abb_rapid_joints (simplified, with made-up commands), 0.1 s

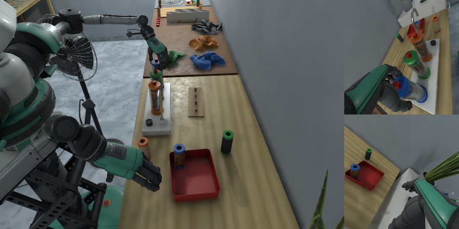R joints 73 80 -56 134 -112 80 -127, 421 -251 304, 0 0 -100, 100 0 0, 96, tips 15 -12 123, 21 106 124, 4 106 125, -13 107 122, -28 104 102. L joints 63 89 -69 79 124 -64 -66, 435 515 182, -2 1 -100, -70 72 2, 69, tips 15 -5 125, 21 -89 126, 4 -89 126, -13 -89 121, -27 -87 110. Torso joints 313. Base. Camera 539 -586 806, -3 75 -66, 100 0 -4
T_ROB_R: MoveAbsJ [73.0,80.2,-55.7,133.7,-111.9,79.8,-127.3], v10, fine, tool0;
T_ROB_R: g_MoveTo 96.0;
T_ROB_R: Set_thumb [15.0,-12.1,123.1];
T_ROB_R: Set_index [21.1,105.7,124.2];
T_ROB_R: Set_middle [4.0,106.3,125.3];
T_ROB_R: Set_ring [-12.5,106.7,121.6];
T_ROB_R: Set_little [-28.1,104.4,102.2];
T_ROB_L: MoveAbsJ [63.5,88.7,-68.5,79.1,123.5,-63.7,-65.5], v10, fine, tool0;
T_ROB_L: g_MoveTo 69.2;
T_ROB_L: Set_thumb [15.2,-4.8,124.6];
T_ROB_L: Set_index [21.4,-89.2,125.9];
T_ROB_L: Set_middle [4.3,-88.7,126.0];
T_ROB_L: Set_ring [-12.9,-88.7,121.4];
T_ROB_L: Set_little [-27.0,-87.0,109.8];
Set_torso [312.6];
Set_base [0.0,0.0,0.0];

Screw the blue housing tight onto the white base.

T_ROB_R: MoveAbsJ [73.0,80.1,-55.7,133.7,-112.0,79.8,-127.3], v10, fine, tool0;
T_ROB_R: Set_thumb [14.9,-12.0,123.1];
T_ROB_L: MoveAbsJ [59.7,97.0,-68.9,93.1,113.0,-45.2,-33.8], v600, fine, tool0;
T_ROB_L: Set_thumb [15.6,-5.1,124.6];
T_ROB_L: Set_index [21.4,-89.0,125.9];
T_ROB_L: Set_middle [4.3,-88.1,126.0];
T_ROB_L: Set_ring [-12.8,-88.9,121.4];
T_ROB_L: Set_little [-27.7,-90.0,108.8];
Set_base [0.2,-0.1,0.0];
